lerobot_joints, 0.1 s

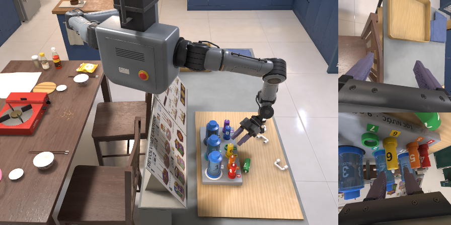R joints 67 66 -129 80 -71 41 -54, 133 -445 146, -67 49 -56, -57 -82 -2, 40. L joints 76 63 -86 96 -48 -12 -46, 609 327 329, 52 -22 -83, 19 -91 36, 94. Torso joints 605. Base. Camera -1018 -620 1304, 68 33 -65, 42 -91 -2
{"right_j1.pos": 67.0, "right_j2.pos": 66.1, "right_j3.pos": -128.7, "right_j4.pos": 80.4, "right_j5.pos": -70.8, "right_j6.pos": 41.1, "right_j7.pos": -54.2, "right_grip.pos": 43, "left_j1.pos": 76.0, "left_j2.pos": 62.7, "left_j3.pos": -85.9, "left_j4.pos": 96.3, "left_j5.pos": -47.8, "left_j6.pos": -11.8, "left_j7.pos": -45.8, "left_grip.pos": 100, "t1.pos": 605.4, "forward.pos": 0.0, "left.pos": 0.0, "turn_left.pos": 0.0}

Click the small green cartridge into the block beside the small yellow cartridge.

{"right_j1.pos": 71.5, "right_j2.pos": 71.8, "right_j3.pos": -128.5, "right_j4.pos": 87.3, "right_j5.pos": -69.1, "right_j6.pos": 29.4, "right_j7.pos": -58.3, "right_grip.pos": 47, "left_j1.pos": 76.0, "left_j2.pos": 62.8, "left_j3.pos": -85.9, "left_j4.pos": 96.4, "left_j5.pos": -47.9, "left_j6.pos": -11.8, "left_j7.pos": -45.8, "left_grip.pos": 100, "t1.pos": 605.4, "forward.pos": -0.1, "left.pos": 0.0, "turn_left.pos": 0.0}
